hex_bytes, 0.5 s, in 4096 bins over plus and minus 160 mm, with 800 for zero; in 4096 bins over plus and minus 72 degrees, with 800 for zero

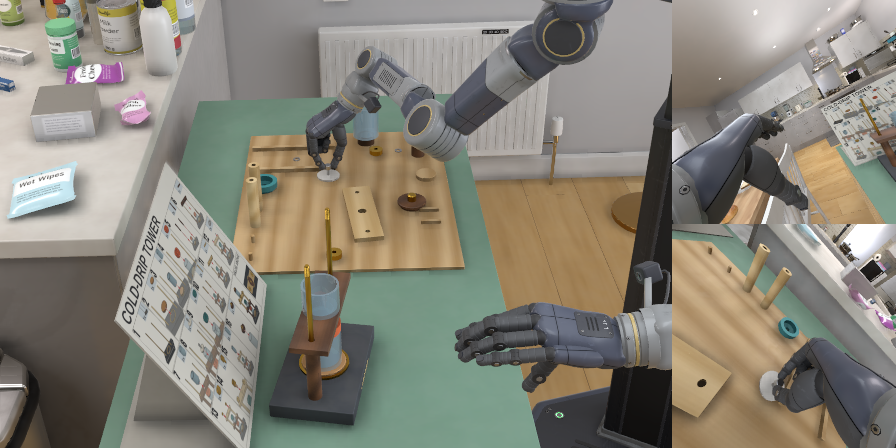R -52 971 1745, 0 100 0, -99 0 -16, 3, tips 15 32 124, 16 57 125, 6 44 72, -10 40 63, -21 39 57. L 166 724 818, -71 69 12, 70 71 9, 96, tips 15 12 123, 21 -106 124, 4 -106 125, -13 -107 122, -28 -104 102. Base. Camera 1013, -2 54 84, 100 3 0

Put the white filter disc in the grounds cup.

80080269B800800800FFF8008008008008008008018037CF8017FF7CE7FB80B7D5800800800800800800000800800800800800800800800800800800800800800800800800800
